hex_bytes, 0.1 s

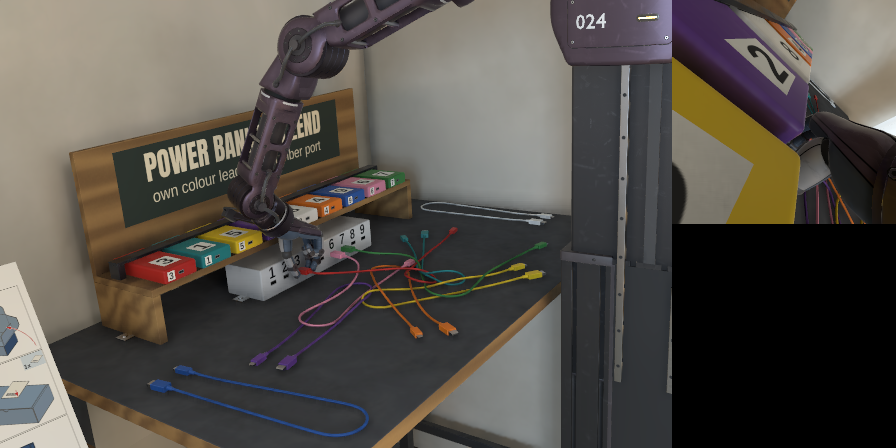R -99 449 1244, 6 100 7, 67 -9 74, 24, tips 12 21 104, 21 59 105, 5 57 105, -8 34 54, -18 33 49. Base. Camera 1322, -2 29 96, 100 9 0

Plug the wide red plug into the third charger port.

7F58077E5800800800B47800800800800800800800800800800800800800800800800800800
